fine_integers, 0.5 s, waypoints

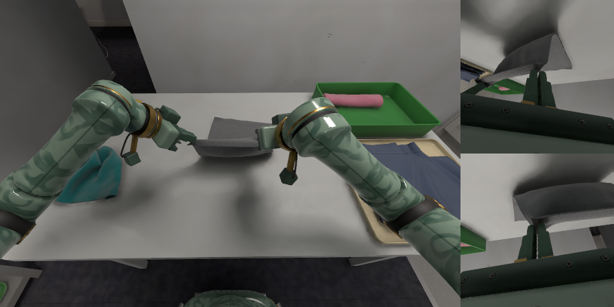R 512 -104 155, 61 12 -78, -19 98 0, 5. L 521 108 155, 41 -48 -77, 77 64 1, 2. Base. Head 0 52. Camera 186 0 512, 61 0 -79, 0 -100 0
51241,-10393,15504,-2312,24581,879,464,52057,10764,15502,10582,22555,-3702,217,0,0,0,-6,9088

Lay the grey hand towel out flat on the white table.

43475,-10350,7324,-2406,25827,711,604,44283,10753,7188,11077,23663,-3044,0,-3,-14,-1,4,9080
